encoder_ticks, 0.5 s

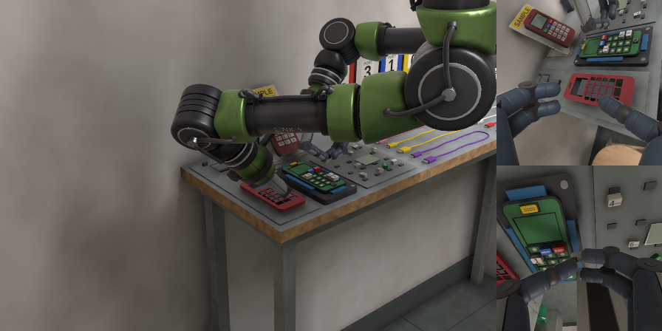R joints -26 7 77 42 -77 117, 413 39 38, -24 2 -97, -6 -100 0, 3, tips 0 -11 130, 12 11 132, -12 7 130. L joints 33 -11 94 32 -110 -45, 396 221 84, 55 -66 -52, -80 -24 -55, 40, tips 0 29 130, 12 -28 131, -12 -28 131. Torso joints 775. Base. Camera -349 811 534, 72 -54 -42, -61 -79 -3
1753,2132,2925,2525,1176,3383,3,0,-11,130,12,11,132,-12,7,130,2427,1919,3120,2412,793,1532,40,0,29,130,12,-28,131,-12,-28,131,775,0,0,2048

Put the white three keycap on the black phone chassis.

1714,2110,2945,2508,1274,3488,0,0,-8,129,12,7,130,-12,8,130,2427,1920,3119,2412,793,1532,40,0,30,130,12,-28,131,-12,-28,131,775,0,0,2048
